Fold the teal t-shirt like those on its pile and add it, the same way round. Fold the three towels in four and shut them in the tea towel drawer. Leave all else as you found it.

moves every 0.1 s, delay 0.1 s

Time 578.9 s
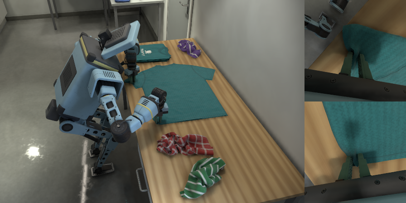C540 R512782532500600500598500520012e461745477 L466783638500600500571500570011e458710713

R502503501500500500497 L502502502500500500497
R502503500 L502502502
R502503500500500501497 L502503502501500500497
R503503501 L503503502
R503503501 L503503502
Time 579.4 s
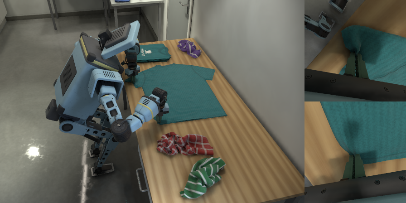C540 R513782533500600500598500521003e461744478 L467783639500600500571500570004e458710714

R503503500 L502502503
R503503500 L502503503
L502503502500500500500
hold
hold
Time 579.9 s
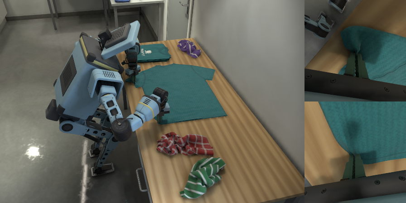C540 R514782533499600500598501521003e462742478 L467783639500600500571500570004e457710714

R501498500500500501500 L502491501500503500500
R502494500500500502500 L504480501500507500500
R502490500499499502500 L506474501500508501500
R502489501499499503500 L507475501500508501500
R504490501499500503500 L509475502500508500500
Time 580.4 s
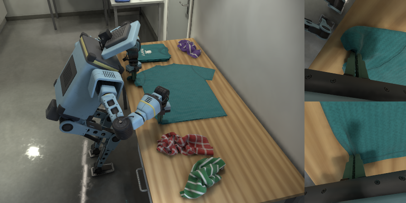C540 R514779533497600499598503521003e464739478 L469774640499600500578501563004e456707715

R505491501499500503500 L511476503500508500500
R506491501499500503500 L513477503499508501500
R506491502500500503500 L515479504499507501500
R507492502500500503500 L517481505500507500500e498493498
R507493501499500503500 L518482504500507500500e499493497
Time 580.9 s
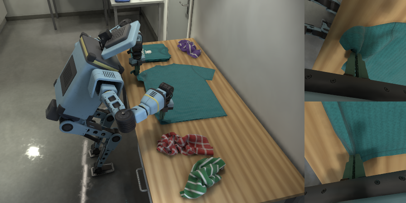C540 R517774533491600498597509521003e468728479 L476763641499600499585502553004e454704716

R508493501499500503500 L520483504500507500500e500495497
R509494502499500503500 L521484505500507500500
R509495503499500503500 L522487506500507500500
R509495502 L523489506500507500500
R510495502500500502500 L524490506500507500500
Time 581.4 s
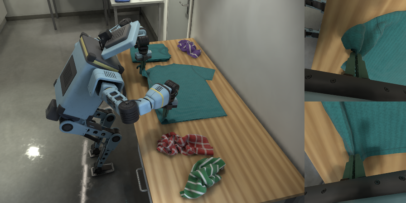C540 R522770534485599497597515521003e473716484 L488754644498600499592502540004e455702714

R510496502500500503500 L524491506499507500500
R511497503499500503500 L525492506499507500500
R511498503499500503500 L525494506500507500500
R510498502499500503500 L525496506500507500500
R510499502 L525498506500507500500
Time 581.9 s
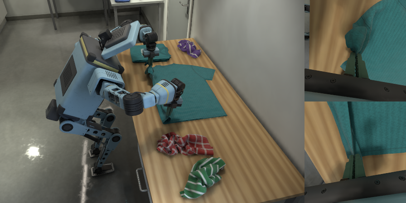C540 R527769536480598496596521521003e478708489 L501750647497600499596503528004e457703710

R511500503499500502500 L526500506500507500500
R511501503499500503500 L526502507500507500500
R511501502499500503500 L526503507500507500500
R510502502500500503500 L526504506500507499500
R510503502500500503500 L525507506500507499500
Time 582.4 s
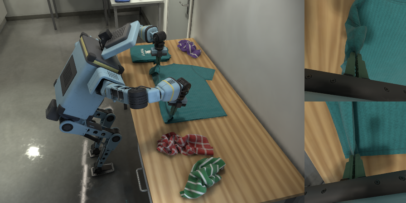C540 R533769537475597495594526520003e484704496 L515750650497600499599504515004e461706704

R510503503499500503500 L524509506500507500500
R510504503499500502500 L524510506499507500500
R509505502499500502500 L523512506499508500500
R509506502499500503500 L522514505500508500500
R509506502499500503500 L521515505500507500500
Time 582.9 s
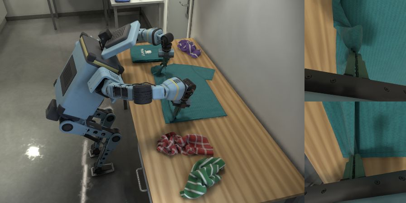C540 R538771538470595494593531520003e489702502 L528756653496600498600504501004e466711696

R508507502500500503500 L519518505500507500500
R506508502500500503500 L517519505500508499500
R505508501499500503500 L515521503500508499500
R505509501499500503500 L514522503500508500500
R505509501499500503500 L512524503500508500500
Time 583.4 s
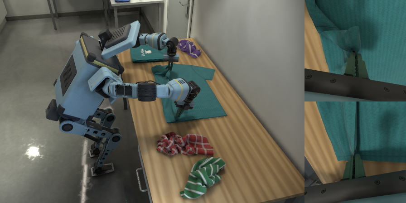C540 R542775539464593493591536520003e495704508 L537766655496600499599504487004e469717688

R503509500499500503500 L510523503500508500500
R501506501 L505514502
hold
R500500500 L500500500
hold
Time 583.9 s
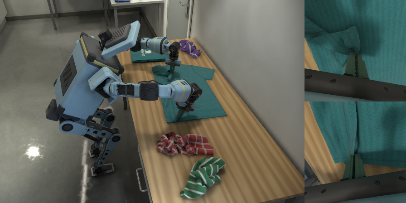C540 R543778539461592492590539520003e498705512 L541774655495600499598504479004e471722682

hold
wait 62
R505499501 L502498502
R510497502 L504496505
R512497502 L505496506
R512497502 L505497506500501500500
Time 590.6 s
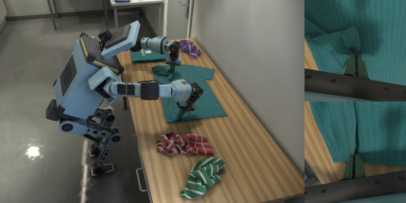C540 R545777540461592492590539519003e499705513 L542773656495600499598504479004e471722681

R511499502 L505498506500502499500
R511500503 L506500506501503498500
R511503502 L507503507501505496500
R511504502 L507506506501507495500
R511506502 L508508507501507495500
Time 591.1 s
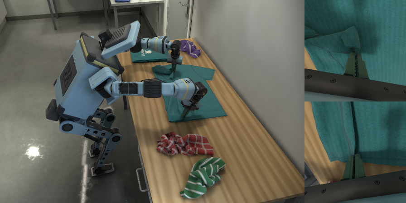C540 R552777541461592492590539520003e503707519 L545773659498600500597502474004e471722679

R510505502 L507508506501507495500
R506504501 L505505503
hold
L500500500
hold
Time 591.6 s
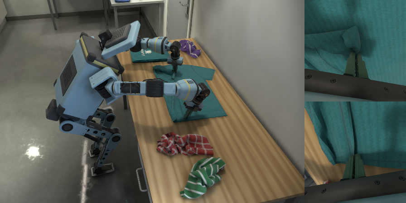C540 R556779541461592492590539520003e506710523 L548776662505600501594496466004e471724682

hold
hold
hold
hold
R498501500 L498505500
R498501499500500501525 L498510499501500499524
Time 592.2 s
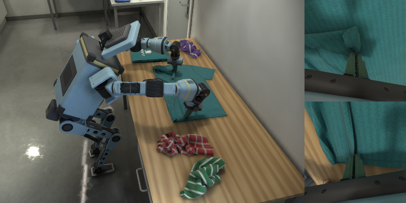C540 R556779541462592492590539520003e506710523 L547776662505600501594496466004e471724683

R503500500 L504509498501500497500
R509500502500500500524 L510503497501500495518
R512499504 L514499497502500493500
R513499504 L516498497502500492500
R511495503500500498500 L512494498502500494500
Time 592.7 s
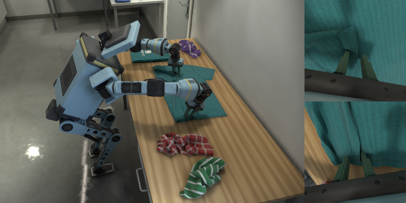C540 R559779542461592492590540520030e507711526 L551778660513599503593489466029e471725683

R508491502501500496503 L507491500501500497503
R506487501501500494500 L503487500
R504486501501500493500 L501487499
R503485501501500493500 L501486500
R503486500502500494500 L501488500
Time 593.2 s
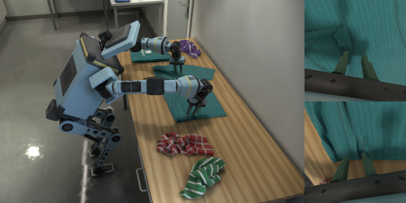C540 R563773543470595493593531520033e507709527 L554773660517598504593485466032e471723680

R502492500501500496500 L501492500
R501498500500500498503 L500497499500500500503
R500500500500500500500 L500500500
hold
hold
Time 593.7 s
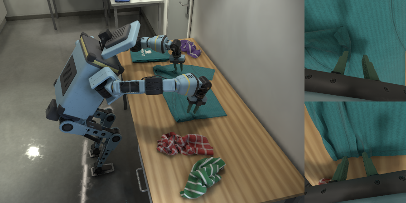C540 R563770543474597494594526520036e504706524 L554770660517598504593485466035e471721679

hold
R494501501501500497500 L487501500499495502500
R489502501502500493500 L474501501498490504500
R486501501502500492500 L467500502498488505500
R485501501502500492500 L466501500497488505500e491491533
R486503501502500492500 L468502499497488505500
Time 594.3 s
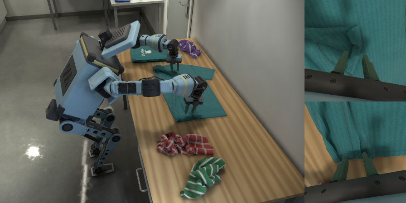C540 R559771543482598496596519521036e500703516 L546770661512599504597489477035e469719691

R486503501502500492500 L468501500497488506500
R486503501502500492500 L469503500497488506500
R487504501502500493500 L470504500498488505500
R488507502502499495500 L472509499498488504500
R488510501502499497500 L475513499499487503500
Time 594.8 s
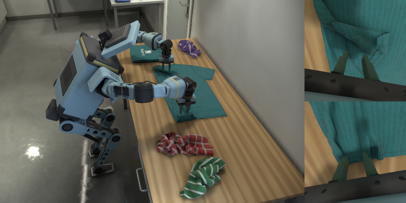C540 R552773544497600499598503521036e490702503 L529771661503600501600497500035e464717705

R488513500501500498500 L478518500499487502500
R490514500 L481519500500487501500
R494509500 L488512500500492500500
R498504500 L496504499
hold
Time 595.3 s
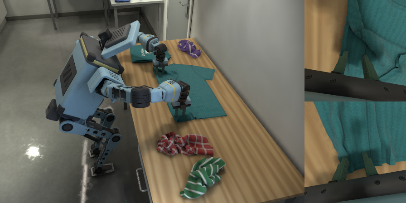C540 R547778544501600500598499521036e487705498 L518779661500600500598500521035e461719713

hold
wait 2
R500501500 L500501500
hold
R500502500 L500502500
R500502500 L500502500
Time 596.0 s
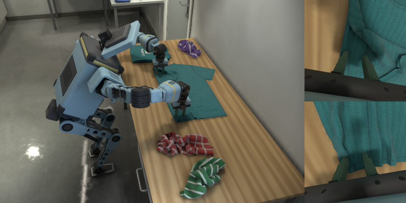C540 R546779544500600500598500521036e487705498 L518779661500600500598500521035e461720713

R500502500 L500502500
R500502500 L500502500
R500502500 L500502500
R500502500500500500497 L500502500
R500502500 L500502500
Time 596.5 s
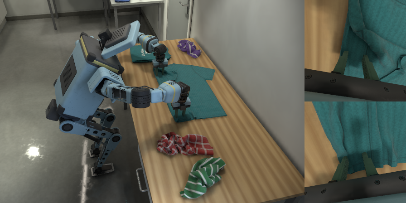C540 R546780544500600500598500521036e487705498 L518780661500600500598500521035e461720713

R500502500500500500490 L500502500
R500502500 L500502501
R500503500500500500510 L500502500
R499502499 L499502500
R497501499 L497502499
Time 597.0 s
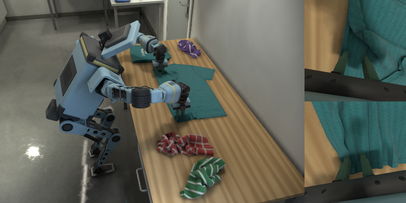C540 R546781544500600500598500521025e488705499 L518781661500600500598500521035e461721713

R493502498 L494502499500500500497
R489502497 L491502497
R486501496 L488502497500500500490
R483502495 L485501496
R480502494 L481501496500500500510
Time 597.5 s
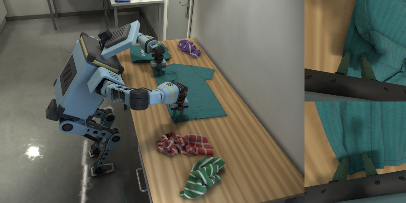C540 R542781544501600500598499521035e485707495 L514782660500600500598499521024e460721715

R477502494 L479501494
R475502494 L477501494
R473502493 L476501494
R472502493 L475502494500500501500
R471502493 L474502494
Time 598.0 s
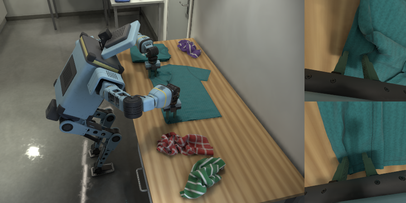C540 R531781541501600500598499521035e476713487 L503782658501600500598499521034e456720720

R471502493 L474501493
R471502493 L473501493
R471502493 L474502493
R472502493 L476502494
R474502493 L477501494
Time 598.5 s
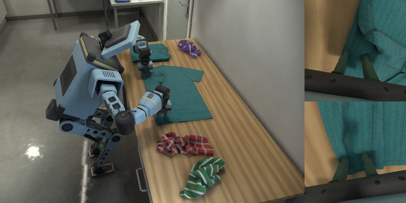C540 R516781538501600500598499521035e466734478 L489782654501600500598499521034e454719723

R476502494 L478501495
R479502495 L481502495
R481502495 L484502495
R484502496 L486501496
R487502497 L488501497
